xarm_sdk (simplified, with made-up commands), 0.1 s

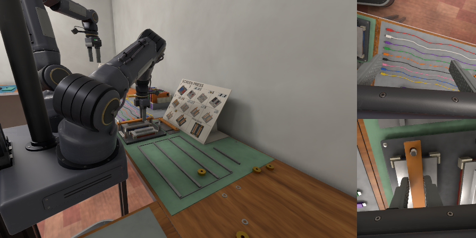R 448 181 58, 0 0 -100, -19 -98 0, 24. L 321 482 365, 0 0 -100, 0 100 0, 110. Base. Camera -60 -624 408, 66 66 -35, 72 -69 4
right.set_servo_cartesian([448.5, 180.9, 58.5, 179.7, 0.2, -10.8])
right.set_gripper_position(182)
left.set_servo_cartesian([320.6, 481.8, 364.5, -179.9, -0.1, -180.0])
left.set_gripper_position(850)
base.move(0.0, 0.0, 0.0)

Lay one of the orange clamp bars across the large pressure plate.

right.set_servo_cartesian([447.8, 181.6, 54.9, 180.0, 0.0, -10.8])
right.set_gripper_position(135)
left.set_servo_cartesian([320.6, 481.9, 364.5, -180.0, -0.1, -180.0])
